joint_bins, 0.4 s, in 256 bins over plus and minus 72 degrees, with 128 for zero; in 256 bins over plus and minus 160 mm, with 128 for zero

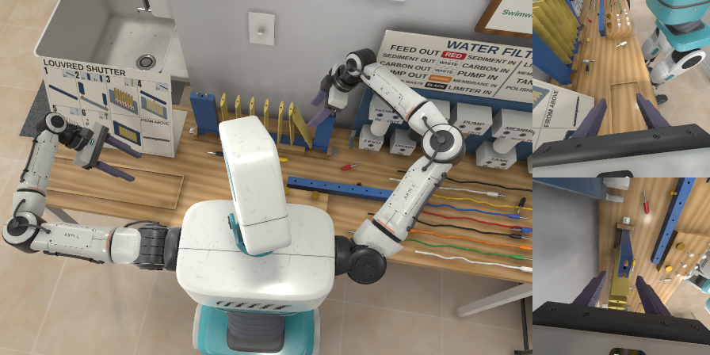R joints -58 146 58 81 -45 70 -50, 530 -140 997, 1 35 -94, -99 11 3, 70. L joints 13 87 -14 88 128 -93 -95, 357 406 913, -6 -66 -75, -100 9 0, 70. Torso joints 307. Base. Camera -210 -32 2106, 42 2 -91, 6 -100 0

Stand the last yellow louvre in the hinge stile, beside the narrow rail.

129 123 129 132 125 128 131 139 121 143 119 129 143 139 118 139 128 128 128 133
